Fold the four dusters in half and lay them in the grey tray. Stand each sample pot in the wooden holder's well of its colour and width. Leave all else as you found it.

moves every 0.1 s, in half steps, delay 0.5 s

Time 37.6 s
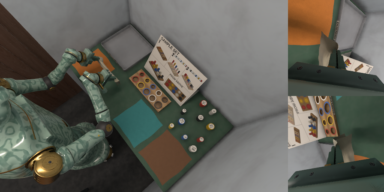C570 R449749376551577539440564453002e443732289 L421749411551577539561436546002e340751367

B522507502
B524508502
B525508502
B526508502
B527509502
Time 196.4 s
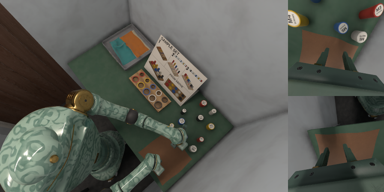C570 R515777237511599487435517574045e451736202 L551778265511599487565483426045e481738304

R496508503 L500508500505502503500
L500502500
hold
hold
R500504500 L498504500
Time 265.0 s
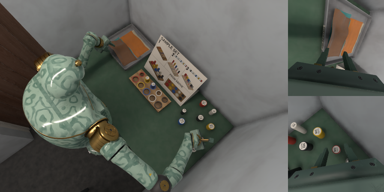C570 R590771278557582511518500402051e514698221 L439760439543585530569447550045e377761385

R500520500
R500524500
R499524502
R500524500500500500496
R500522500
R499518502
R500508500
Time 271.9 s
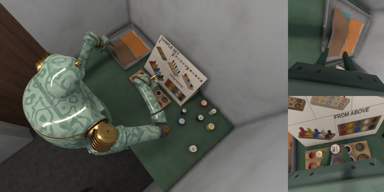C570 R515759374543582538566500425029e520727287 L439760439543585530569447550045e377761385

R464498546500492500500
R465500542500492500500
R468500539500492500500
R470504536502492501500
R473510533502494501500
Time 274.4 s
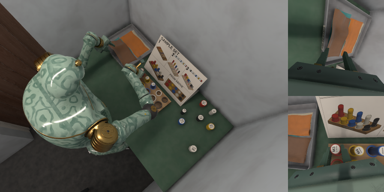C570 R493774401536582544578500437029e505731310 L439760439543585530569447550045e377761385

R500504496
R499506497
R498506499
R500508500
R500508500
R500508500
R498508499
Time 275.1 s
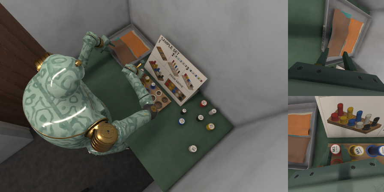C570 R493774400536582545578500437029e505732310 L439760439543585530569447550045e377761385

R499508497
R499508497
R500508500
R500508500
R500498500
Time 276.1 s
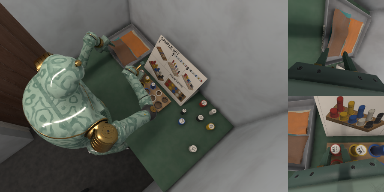C570 R493778400536582545578500437029e504733310 L439759438543585530569447550045e377761385

R498500499500500500513
hold
hold
hold
hold
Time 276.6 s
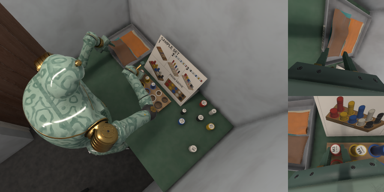C570 R493778401536582544578500437029e504732310 L439760439543585530569447550045e377761385

hold
R501492498
R501486498
R500478500
R500472500
R500466500
R503462499
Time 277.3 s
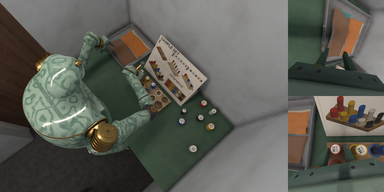C570 R493777400536582544578500437042e504732310 L439760439543585530569447550045e377761385

R513462488500502500500
R524466477500504500500
R532478465500504500500
R539490459500504500500
R542496456500504500500
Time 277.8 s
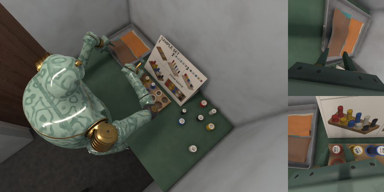C570 R493770400536582545578500437042e506730310 L439760439543585530569447550045e377761385

R540498455500506500500
R541500453
R541500453498504499503
R541500453498506499500
R541500453500506500500
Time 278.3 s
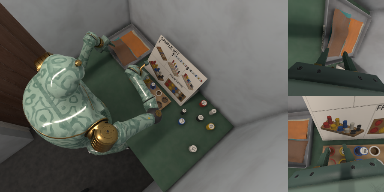C570 R502765391537582544576500435042e513728302 L439760439543585530569447550045e377761385

R543500452500506500500
R544498450
R544498450500504500500
R544500450500506500500
R544500450500506500500
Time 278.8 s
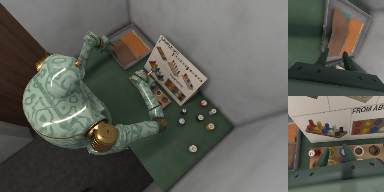C570 R514765378539582541572500431045e519727288 L439760439543585530569447550045e377761385

R544500450500504500503
R544500450500504500500
R546498451500506500500
R545498453
R543498452500504500500
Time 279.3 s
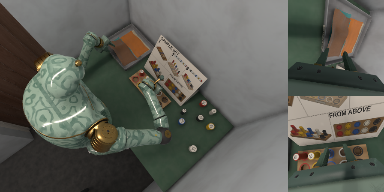C570 R525765366541582540569500428045e523724274 L439760439543585530569447550045e377761385

R544500450499506497500
R546500451
R547500454500504500500
R545498453500506500503
R545498453500506500500
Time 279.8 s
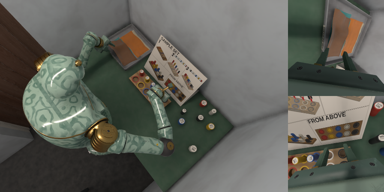C570 R539765352543582538566500425048e524719259 L439760439543585530569447550045e377761385

R545500455500504500500
R547500455500504500500
R546500457500506500500
R543500460
R539502463500504500500
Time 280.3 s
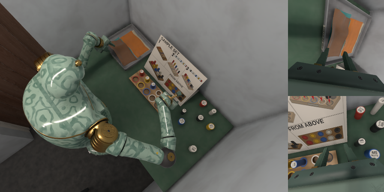C570 R551765339545582536562500422051e524714248 L439760439543585530569447550045e377761385

R536506466500504500500
R531512473
R522516482500502500500
R509518493
R501518498
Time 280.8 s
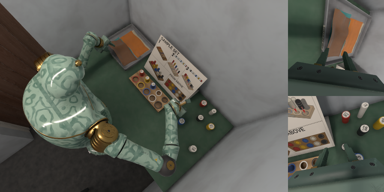C570 R563766329546582534559500419051e522709240 L439760439543585530569447550045e377761385

R497516501
R498510499
hold
hold
hold
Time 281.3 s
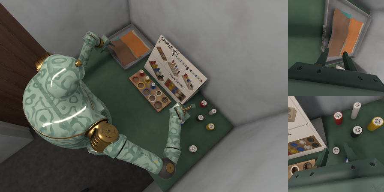C570 R567770326547582534558500419051e522710238 L439760439543585530569447550045e377761385

R500506500
R497514501500500500495
R497520501
R497522501
R496524500
R496524500501500498496
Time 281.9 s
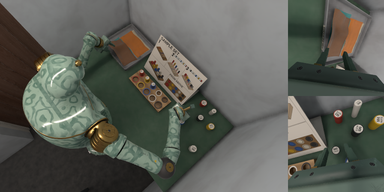C570 R567773326547582533558500419051e522710239 L439760439543585530569447550045e377761385

R498520499
R498516499
R498510499
hold
hold
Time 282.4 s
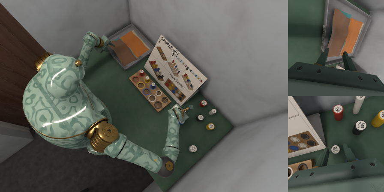C570 R566779326547582534558500419042e521713240 L439760439543585530569447550045e377761385

R500498500500500500496
hold
R500498500500500500496
hold
R500500500500500500496
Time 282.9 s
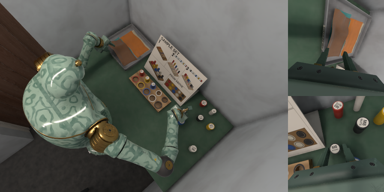C570 R566781326547581534558500419042e521714240 L439760439543585530569447550045e377761385

hold
R500500500500500500496
hold
R500500500500500500496
hold
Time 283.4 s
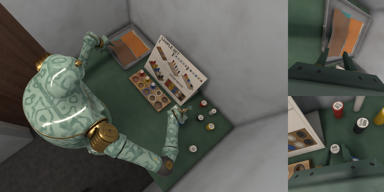C570 R566781326547582534558500419030e521714240 L439760439543585530569447550045e377761385

hold
R500490500
R498480499
R497466501
R495458502
R485458511
R473462522
R461470530
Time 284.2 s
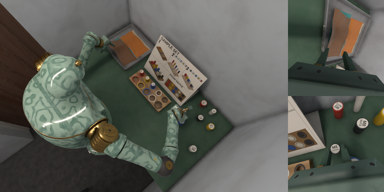C570 R566778326547582534558500419029e521713240 L439760439543585530569447550045e377761385

R453478534
R451482535
R451484535
R451484535
R453486536497500501500
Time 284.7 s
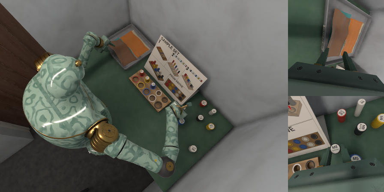C570 R561769330547581534558500419029e522711240 L439760439543585530569447550045e377761385

R453488534
R451492535500500500500
R451500535
R453508536
R465520525
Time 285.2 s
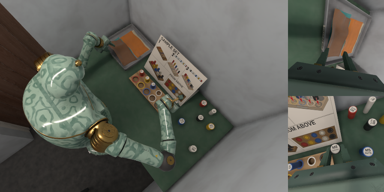C570 R548765339547582533558500419029e524715248 L439760439543585530569447550045e377761385

R480528514
R492528504
R496522499
R498516499
R498512499
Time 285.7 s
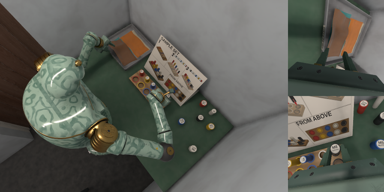C570 R536766348547582533558499419029e524721258 L439760439543585530569447550045e377761385

R500510500
R500508500
R500506500
R498504499
hold
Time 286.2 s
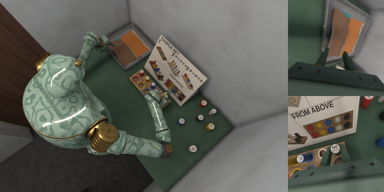C570 R535772349547582533558500419029e522723258 L439760439543585530569447550045e377761385

R500500500
hold
hold
R500500500
hold
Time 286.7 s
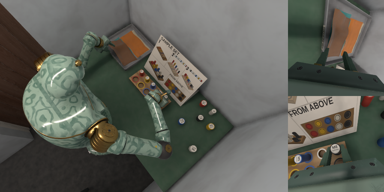C570 R535774349547582533558500419029e522724258 L439760439543585530569447550045e377761385

R500502500
R502502501
R502502501
R500502500
hold
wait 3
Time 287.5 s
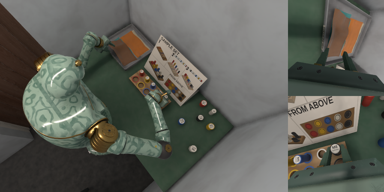C570 R535774349547582533558500419029e522724259 L439760439543585530569447550045e377761385

R498500499
R498504499
R498506499
R500508500
R500508500
R498508499
R498506499
R498506499
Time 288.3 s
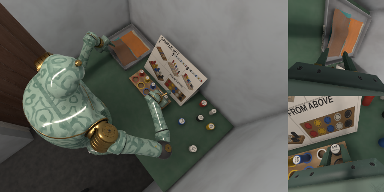C570 R535775349547582533558500419029e522725259 L439760439543585530569447550045e377761385

R500508500
R500508500
R500506500
R498506499
R498508499
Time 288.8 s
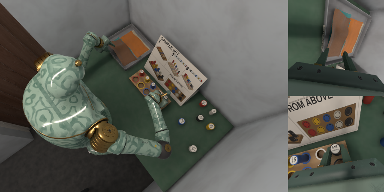C570 R535778349547582533558500419029e521726259 L439760439543585530569447550045e377761385

R500498500
hold
R500498500
hold
hold
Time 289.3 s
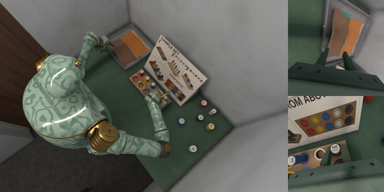C570 R535779349548581533558499419029e521726259 L439759439543585530569447550045e377761385

hold
R500500500500500500512
hold
hold
hold
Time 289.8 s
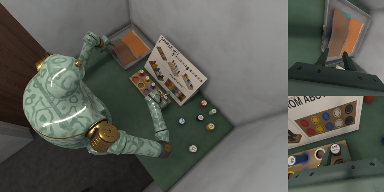C570 R535779349547582533558500419029e521726259 L439760439543585530569447550045e377761385

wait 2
R498492499
R500484500
R500476500
R501470498
R501462498
R506460496
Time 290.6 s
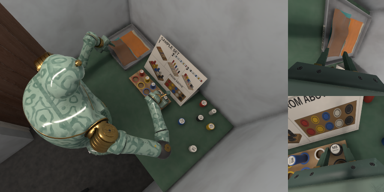C570 R535779349547582533558500419041e521726259 L439760439543585530569447550045e377761385

R520462486500502500500
R536468471500504500500
R546478462500506500500
R548488458500506500503
R549494454500506500500
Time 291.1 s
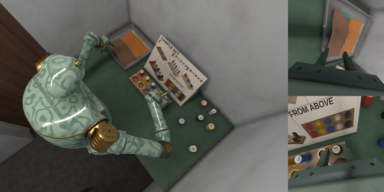C570 R535770349547582533558500419041e523723258 L439760439543585530569447550045e377761385

R550496451500506500500
R551496449500506500500
R553496449500506500500
R554498454500506500500
R554498458500504500503
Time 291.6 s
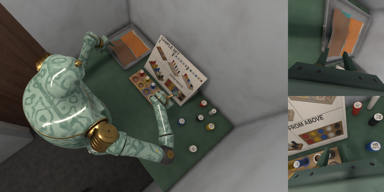C570 R547765339548582531554500416044e524716249 L439760439543585530569447550045e377761385

R554498465500504500500
R555498473500506500500
R556498482500506500500
R557498491500506500500
R559498496500506500500
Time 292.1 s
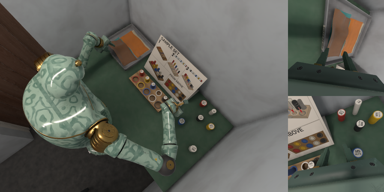C570 R560765328549582529550500413044e522710239 L439760439543585530569447550045e377761385

R560500499500506500500
R564500500501506498503
R566500501501506498500
R566500501500506500500
R567500504500506500500
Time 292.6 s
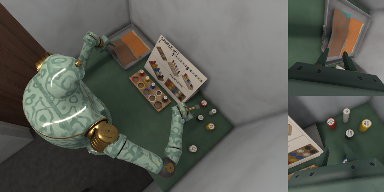C570 R575765322550582526546500411047e523709241 L439760439543585530569447550045e377761385

R567502504501506498500
R567502504501506498500
R565502503
R563502504499504497500
R556506504499506497500
